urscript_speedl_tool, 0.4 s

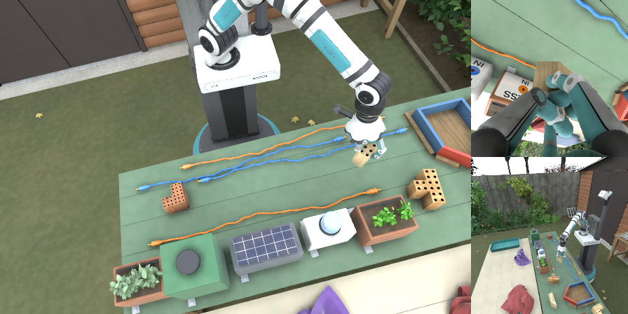R 318 868 480, 10 99 -14, 98 -12 -16, 53, tips 0 30 96, 6 -1 145, 16 22 108, -26 39 147, 16 4 113. Base. Camera 1028, -9 88 47, 100 10 0

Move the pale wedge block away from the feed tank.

speedl(in_tool([0.092, 0.211, 0.032, -0.05, 0.03, -0.28]), a=5)
rq_move(194)
set_thumb([0.000, 0.000, 0.000])
set_index([0.000, 0.000, 0.000])
set_middle([0.000, 0.000, 0.000])
set_ring([0.000, 0.000, 0.000])
set_little([0.000, 0.000, 0.000])
set_base([0.000, 0.000, 0.000])
